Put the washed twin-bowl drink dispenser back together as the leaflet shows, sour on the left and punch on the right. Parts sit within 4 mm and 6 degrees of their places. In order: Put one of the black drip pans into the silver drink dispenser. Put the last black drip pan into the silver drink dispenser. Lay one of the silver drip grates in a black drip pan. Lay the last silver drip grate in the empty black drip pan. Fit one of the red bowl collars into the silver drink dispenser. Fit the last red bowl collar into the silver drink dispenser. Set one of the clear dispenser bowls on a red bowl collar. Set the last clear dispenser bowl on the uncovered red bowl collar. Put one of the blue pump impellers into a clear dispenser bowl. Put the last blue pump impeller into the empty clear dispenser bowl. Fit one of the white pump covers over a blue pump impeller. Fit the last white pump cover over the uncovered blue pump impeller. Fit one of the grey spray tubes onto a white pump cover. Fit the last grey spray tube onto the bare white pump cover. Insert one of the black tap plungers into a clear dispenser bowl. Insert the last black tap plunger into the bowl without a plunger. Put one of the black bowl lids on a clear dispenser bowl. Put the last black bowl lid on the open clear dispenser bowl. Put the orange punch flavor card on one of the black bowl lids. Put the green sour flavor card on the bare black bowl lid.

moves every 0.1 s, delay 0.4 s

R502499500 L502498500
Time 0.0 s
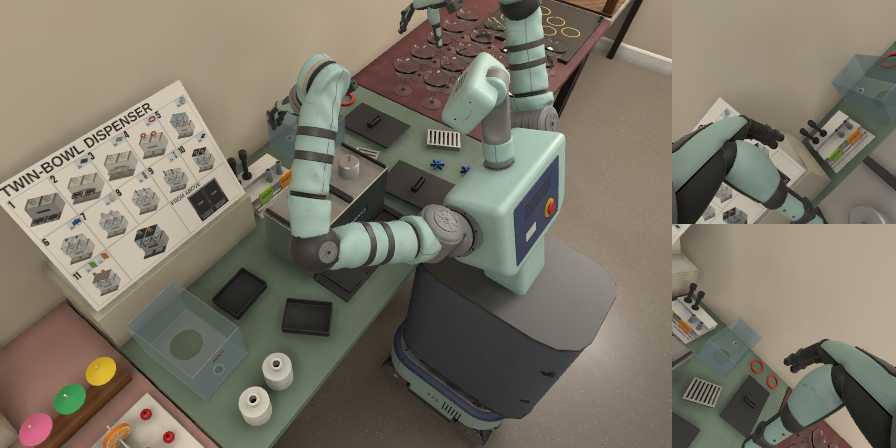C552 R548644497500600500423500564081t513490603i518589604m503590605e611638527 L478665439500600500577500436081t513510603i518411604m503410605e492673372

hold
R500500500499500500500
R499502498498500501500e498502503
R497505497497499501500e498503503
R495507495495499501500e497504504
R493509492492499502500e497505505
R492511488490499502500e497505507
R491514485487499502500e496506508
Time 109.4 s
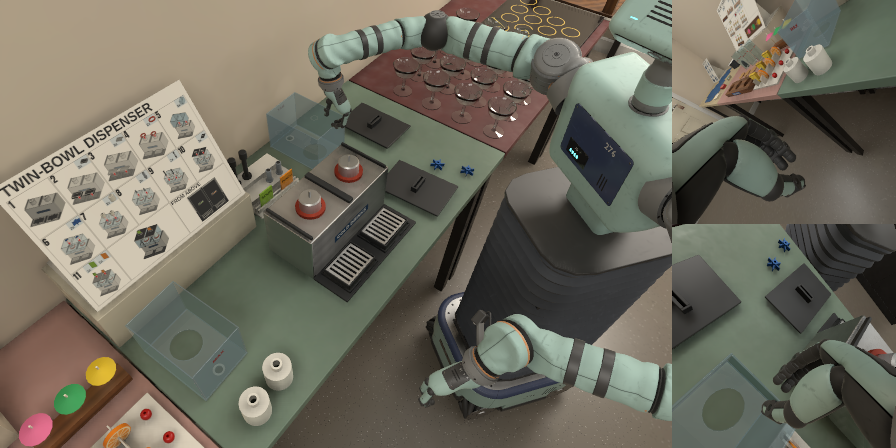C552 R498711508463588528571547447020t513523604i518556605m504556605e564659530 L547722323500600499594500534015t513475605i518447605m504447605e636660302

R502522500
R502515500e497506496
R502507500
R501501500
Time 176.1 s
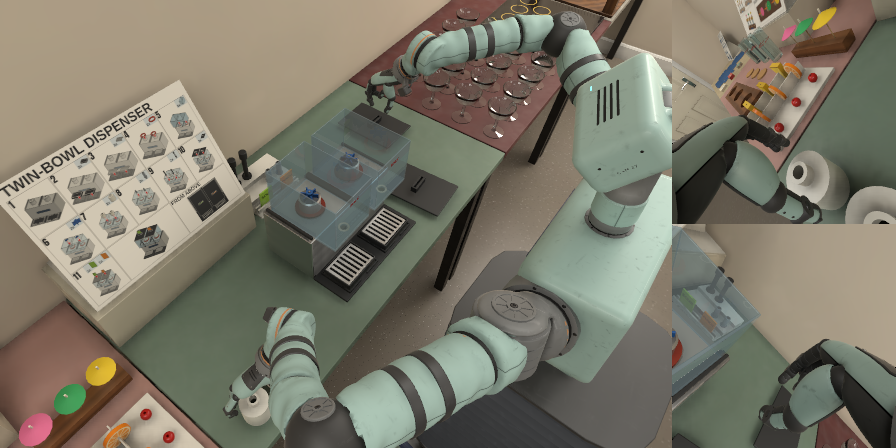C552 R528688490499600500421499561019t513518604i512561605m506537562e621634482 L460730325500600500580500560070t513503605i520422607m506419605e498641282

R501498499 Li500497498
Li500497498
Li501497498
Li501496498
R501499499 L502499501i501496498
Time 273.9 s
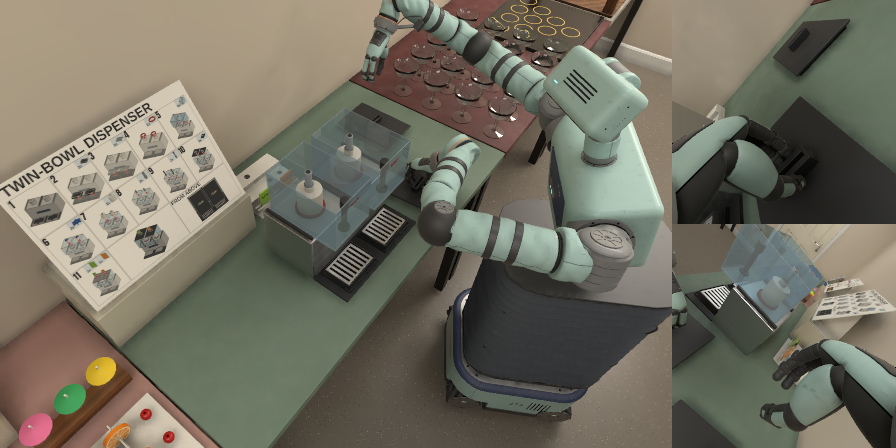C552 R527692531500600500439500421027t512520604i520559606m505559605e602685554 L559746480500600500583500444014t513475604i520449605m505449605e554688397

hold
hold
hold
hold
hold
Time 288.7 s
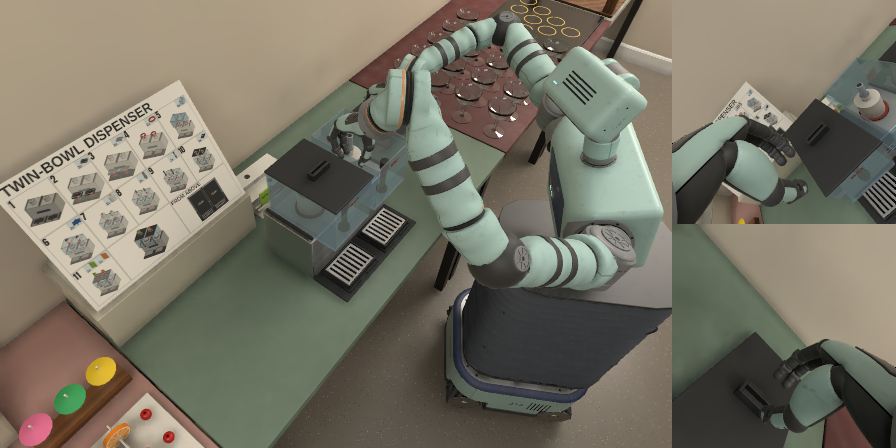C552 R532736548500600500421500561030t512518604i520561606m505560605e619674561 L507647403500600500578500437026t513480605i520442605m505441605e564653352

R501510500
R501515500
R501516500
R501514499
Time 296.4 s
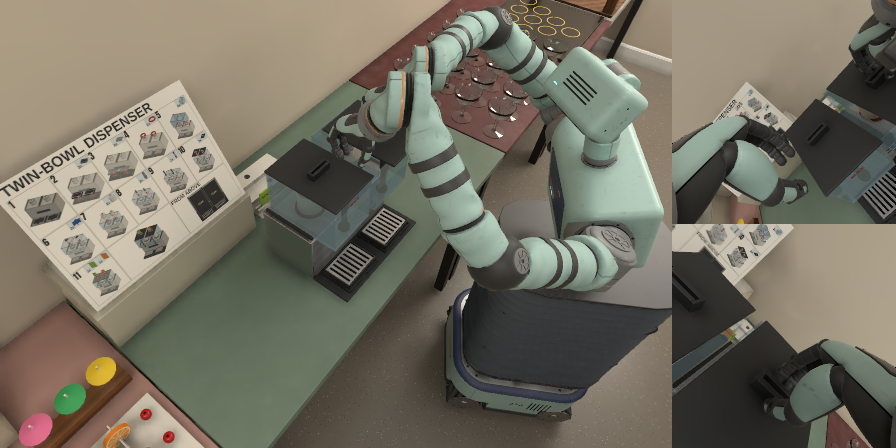C552 R521671453500600500421500562013t513525604i520551605m505551605e587639497 L507647402500600501578500437026t513480605i520442605m505441605e564653352

R501502501
hold
hold
hold
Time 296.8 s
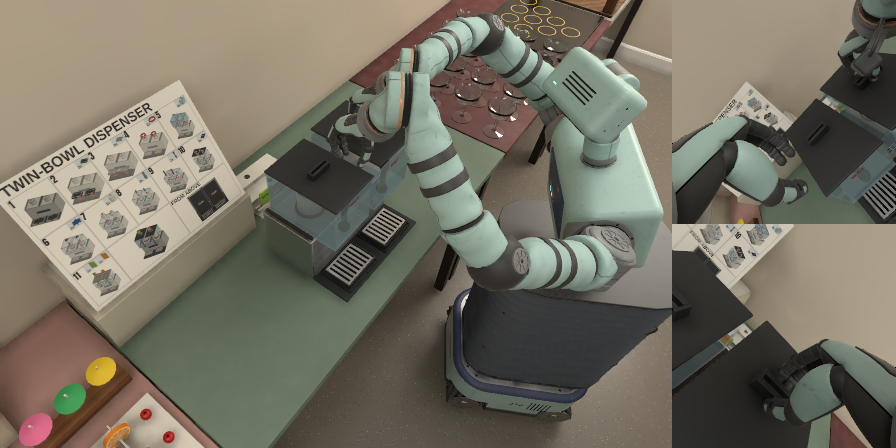C552 R515674456499600500421499562013t513525604i520551605m505551605e584642497 L507647402500600501578500437026t513480605i520442605m505441605e564653352

R501498501500499501500
R501498502
R502499502
R502501501t501515495
R501503501
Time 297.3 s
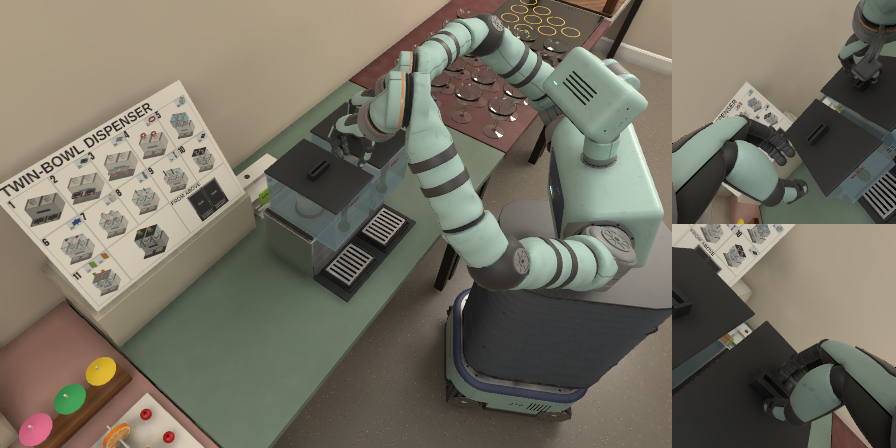C552 R515675456498600500421499562013t513525604i520551605m505551605e584643497 L507647402500600501578500437026t513480605i520442605m505441605e564653352

R501503501
R502502501
hold
hold
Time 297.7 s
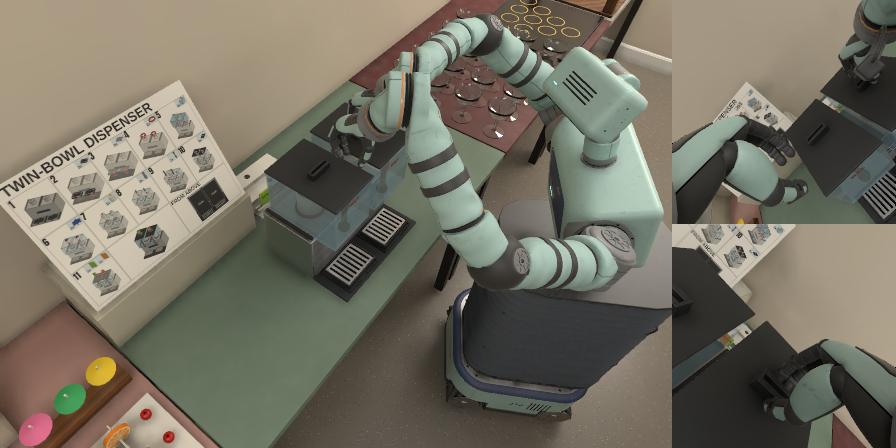C552 R515676456498600500421498561013t513525604i520551605m505551605e584643498 L507647402500600501578500437026t513480605i520442605m505441605e564653352

hold
R501498500t501508498i499495499m500497499
Rt500501500i500499500m500499500
Rt500499500i500501500m500501500
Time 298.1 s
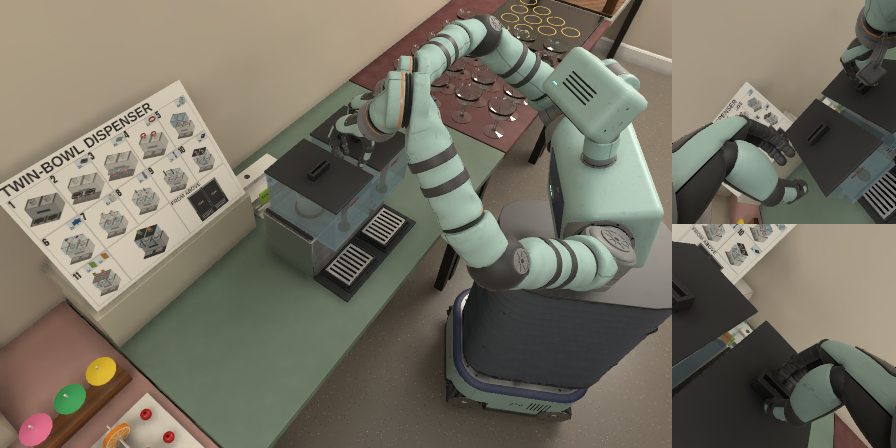C552 R514678456498600500421498561013t513525604i520551605m505551605e583643499 L507647402500600501578500437026t513480605i520442605m505441605e564653352

Rt500499500i500502500m500502500
Rt500498500i500502500m500502500
Rt500498500i500503500m500503500
Rt500496500i500505500m500505500
Rt500498500
hold
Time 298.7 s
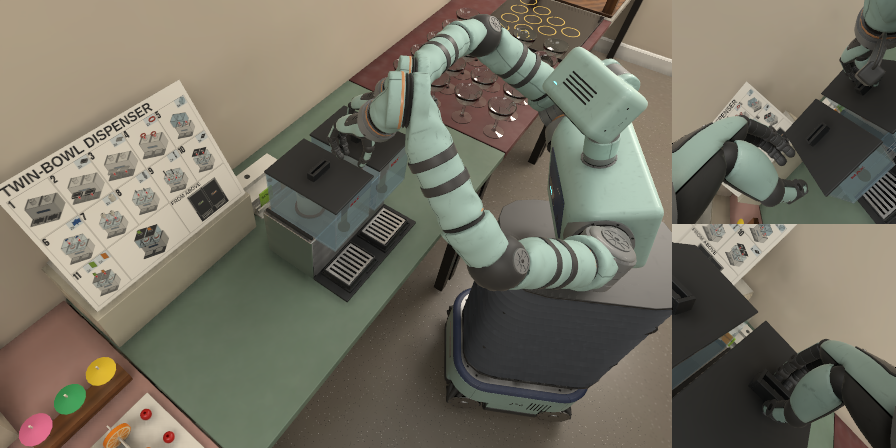C552 R514678456498600500421498561017t512523605i520553606m505553605e583643498 L507647402500600501578500437026t513480605i520442605m505441605e564653352

hold
hold
hold
hold
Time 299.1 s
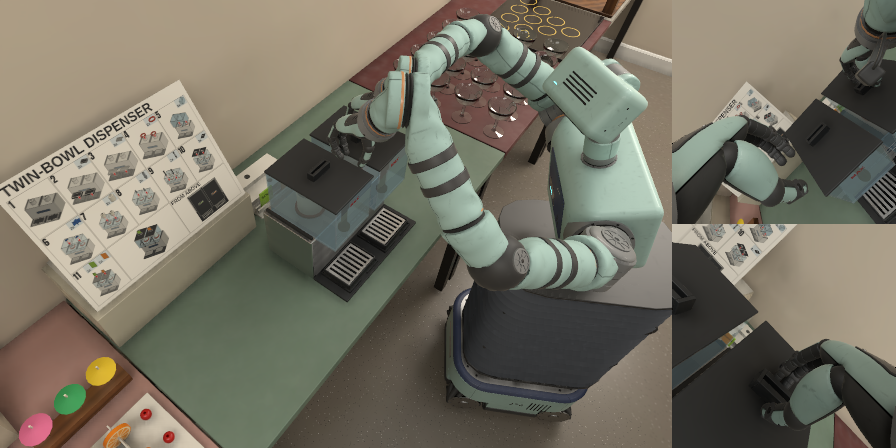C552 R514678456498600500421498561025t512520604i520558606m506558605e583643498 L507647402500600501578500437026t513480605i520442605m505441605e564653352

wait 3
R502494501
R502487501
R503481504500498501500
R506477509500496501500
R511474517499493500500
R515473527500489499500
R519476535500486499500
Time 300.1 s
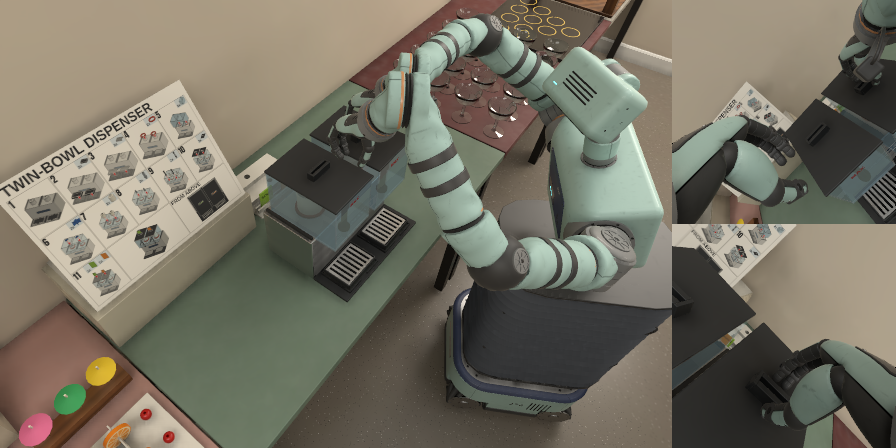C552 R514675456498600500421498561025t512520604i520558606m506558605e584643498 L507647402500600501578500437026t513480605i520442605m505441605e564653352

R521480540500483500500
R522485542500482500500e515512549
R522491541500482499500e515517546
R521494540500482499500
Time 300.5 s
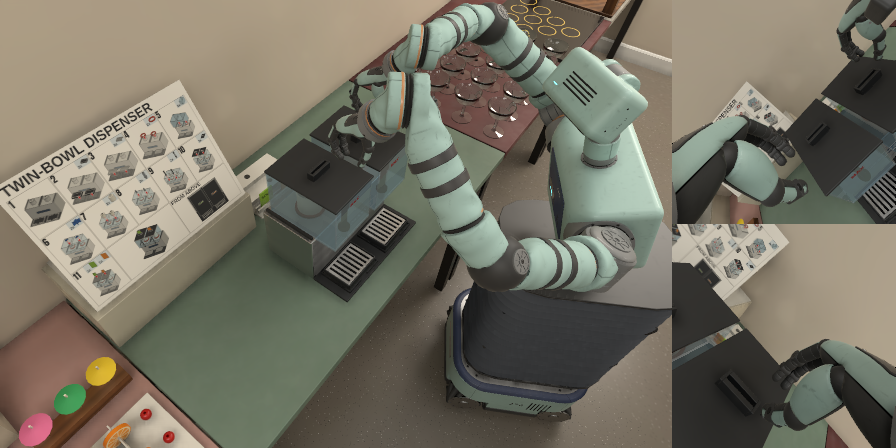C552 R518665463497600500415498552026t512520604i520558606m506558605e588639506 L507647402500600501578500437026t513480605i520442605m505441605e564653352

R521495539500482499500
R521497539501482499500
R521498540501482499500
R521498541500482499500
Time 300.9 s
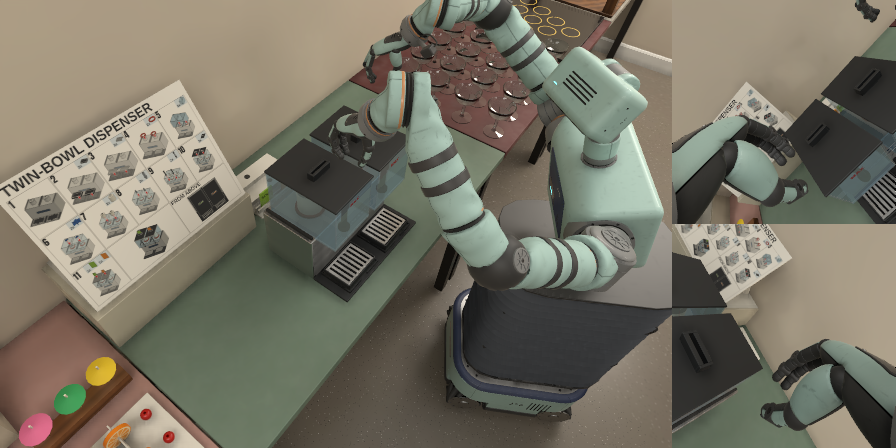C552 R527658481497600499404498527026t512520604i520558606m506558605e596643528 L507647402500600501578500437026t513480605i520442605m505441605e564653352

R522498543500481499500
R522498543501483499500
R521498542501485499500
R518498536501488499500
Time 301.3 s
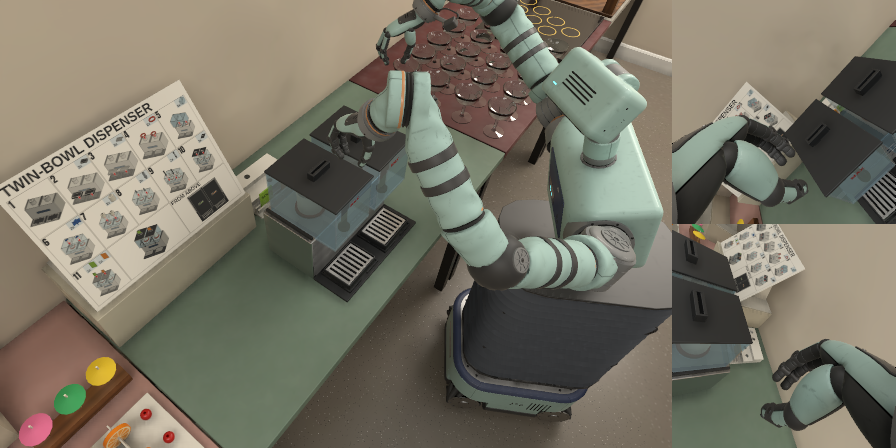C552 R536657498498600499400498500026t512520604i520558606m506558605e606651545 L507647402500600501578500437026t513480605i520442605m505441605e564653352

R513498526501492499500
R508498514500496499500
R504499504
hold
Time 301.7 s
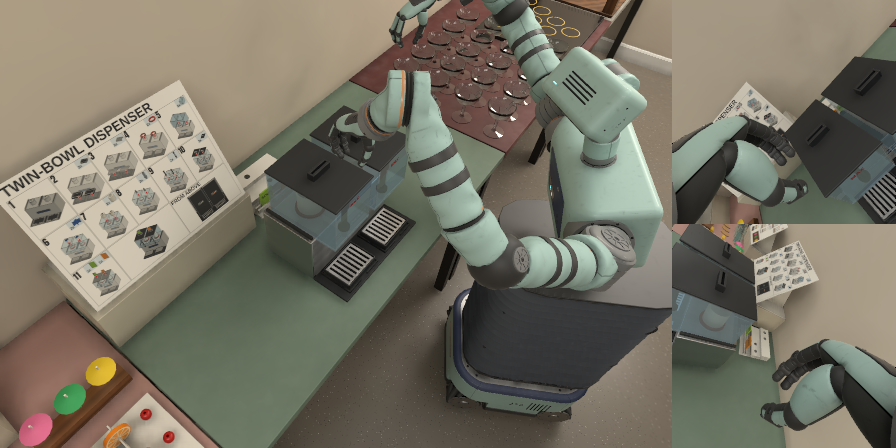C552 R545657518499600499404499474026t512520604i520558606m506558605e619658555 L507647403500600500578500437026t513480605i520442605m505441605e564653352

hold
R501498499
hold
hold
